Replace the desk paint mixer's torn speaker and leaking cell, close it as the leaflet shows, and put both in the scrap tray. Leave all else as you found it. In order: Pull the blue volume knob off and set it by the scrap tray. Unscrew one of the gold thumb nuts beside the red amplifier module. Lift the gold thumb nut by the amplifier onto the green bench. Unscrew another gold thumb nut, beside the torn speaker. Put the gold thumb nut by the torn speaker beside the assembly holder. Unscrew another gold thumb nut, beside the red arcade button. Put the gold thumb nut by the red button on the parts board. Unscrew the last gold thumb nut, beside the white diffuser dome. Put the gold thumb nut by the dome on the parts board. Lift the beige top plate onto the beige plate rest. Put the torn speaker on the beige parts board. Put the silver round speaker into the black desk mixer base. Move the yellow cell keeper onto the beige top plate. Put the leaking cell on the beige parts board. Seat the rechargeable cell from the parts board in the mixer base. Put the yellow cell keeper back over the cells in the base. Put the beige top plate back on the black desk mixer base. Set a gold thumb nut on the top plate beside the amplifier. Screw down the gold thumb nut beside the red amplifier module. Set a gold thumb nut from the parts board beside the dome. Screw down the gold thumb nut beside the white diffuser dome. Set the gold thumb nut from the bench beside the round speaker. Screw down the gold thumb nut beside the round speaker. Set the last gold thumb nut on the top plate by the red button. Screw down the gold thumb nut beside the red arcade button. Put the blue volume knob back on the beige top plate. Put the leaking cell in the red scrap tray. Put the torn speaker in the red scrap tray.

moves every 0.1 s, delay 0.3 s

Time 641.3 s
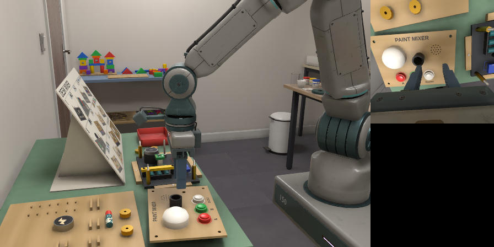C517 R500590426500600500485500599043e570477428

R500500499500500500500
hold
R500500500
R501501501
R500508501
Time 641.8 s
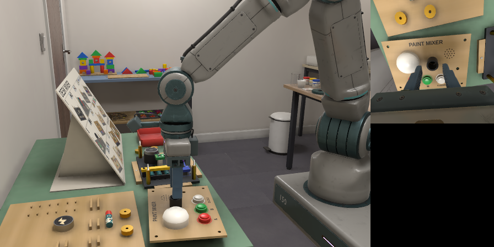C517 R498591420500600500486500599043e568479424

R499515500500500499500
R499518500
R500517501
R501510501
R500504500
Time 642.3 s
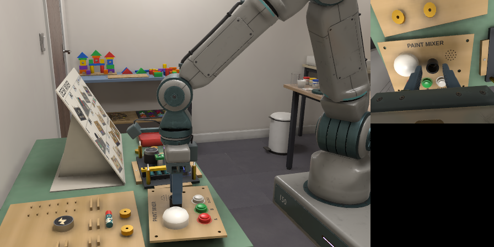C517 R498595420501600500486500599043e566480423

R500500500
hold
R500500500500500500460
R500500500500500500460
R500500500500500500460
hold
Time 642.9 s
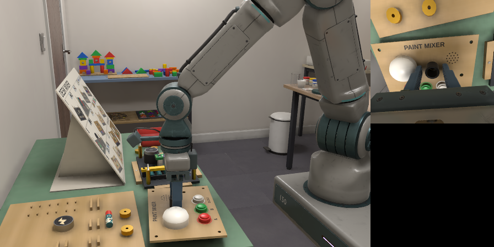C517 R498599420501600500486500599043e563481421

hold
hold
R500500500500500500490
R500500500500500500490
R500500500500500500490
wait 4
R500486500
R500471502
R499458508
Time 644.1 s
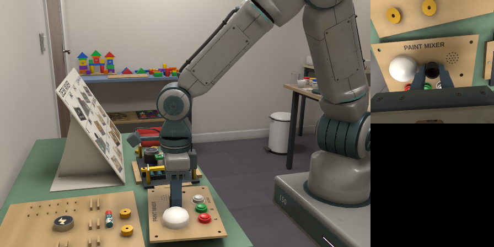C517 R498599420501600500486500599027e563481421

R497455517500498500500
R493461531
R491470544500498500500
R489480552500497500500
R489487555500497500500e492501510
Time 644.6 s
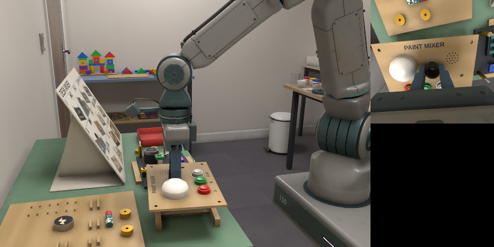C517 R497582425500600500484500599027e571477428

R488493556500498500500
R488498556500498500500
R488502557500497500500
R488506556500497501500
R489510554501498501500
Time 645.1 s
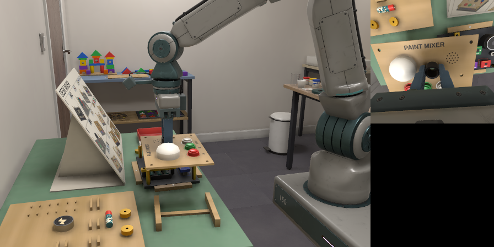C517 R491574452501600499480501598027e569476435

R490514551501498500500
R493518537501498500500
R495519522
R498512508
R500504502500500500500
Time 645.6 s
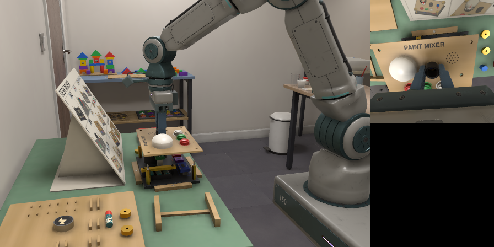C517 R485579480500600499476501597027e555481441

R500499500
hold
R500500500
R500501500
R500503500
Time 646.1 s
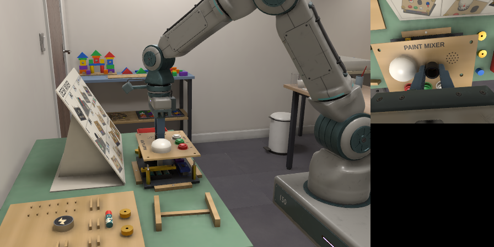C517 R484583483500600500475500597027e551483443

R500503500
R500503500
R500503500
R500504500
R500504500
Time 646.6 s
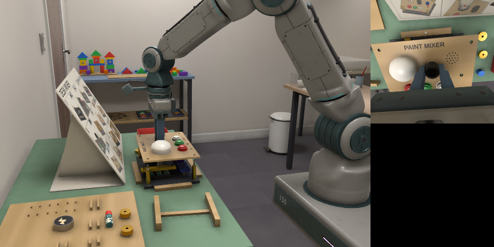C517 R484585483500600500475500597027e550484443

R501503500
R500502500
R500502500
R500503499
R500504499
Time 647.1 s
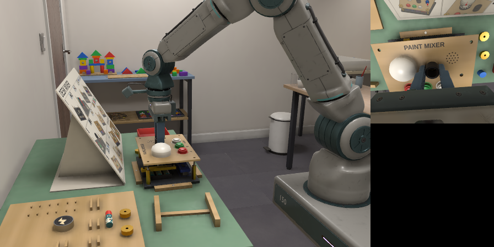C517 R484587483500600500475500597027e549484443

R500504500
R500505500e496503497
R500505500
R500504500
R500504500
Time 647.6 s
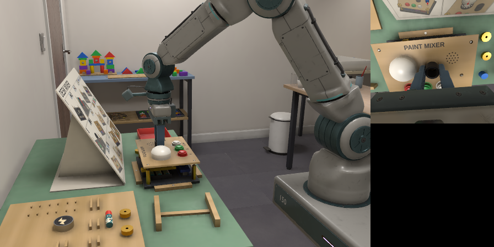C517 R484589483500600500475500597027e548485443

R501504500
hold
hold
hold
R500501500500500500513
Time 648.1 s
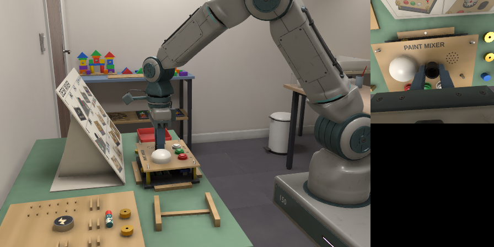C517 R484591483500600499475501597027e547486443

hold
hold
hold
R500497500500502500500
R500487500500510500500
R499477502500519500500
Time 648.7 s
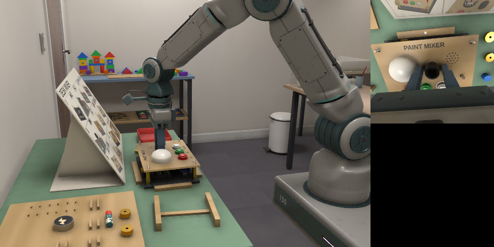C517 R484592483500600499475501597040e546486443

R498472510500523500500
R496474522500523500500
R493487539500525500500
R490502551500527500497
R488516556500527500500e463527520
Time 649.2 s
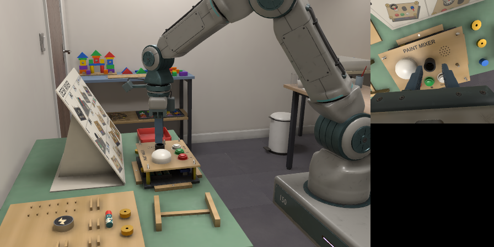C517 R483582486500600500501500600040e549485442

R489523555500527500500
R491530548500527500500
R492535540500525500500
R495533526501520500500
R497527514501514501500
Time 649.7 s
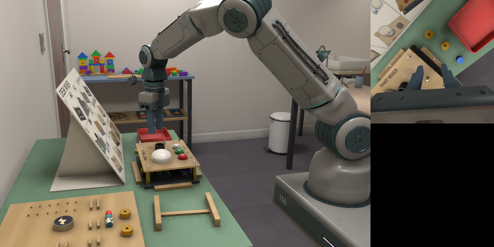C517 R478587511501600499548500588037e535495450

R499516505501508501500
hold
hold
hold
hold
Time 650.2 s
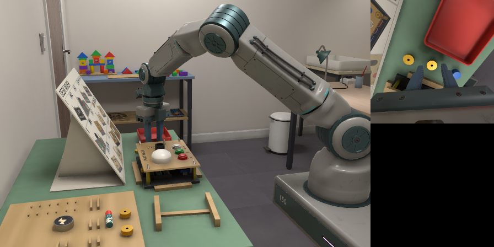C517 R476600521500600500570500572037e525506457

R500505500
R500510500
R500514500
R500512500
R500507499
hold
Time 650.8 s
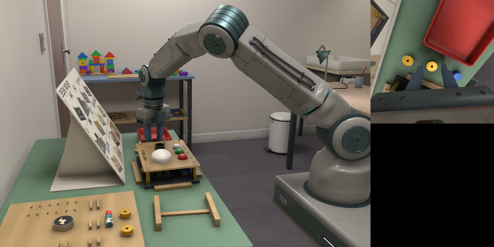C517 R476602521500600500570500572037e524507457

hold
R500500500500500500463
hold
hold
hold
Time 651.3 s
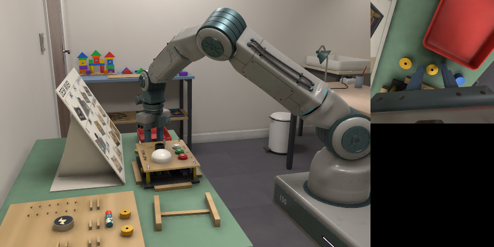C517 R476605521500600500570500572037e523508458

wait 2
R500496500500478500500e503496503
R500491500500456500500e509490508
R500488500500446500500e512487512
R500488500500446500500e513487513
R501488500500448500500e513487511
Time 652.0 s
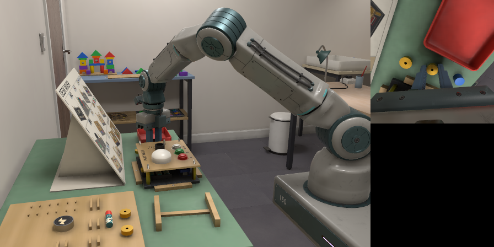C517 R475605521500600500562500579023e524508458

R503486499500451500500
R509482494500450500500
R515479489500447500500
R520479487500446500500
R521481486500446500500
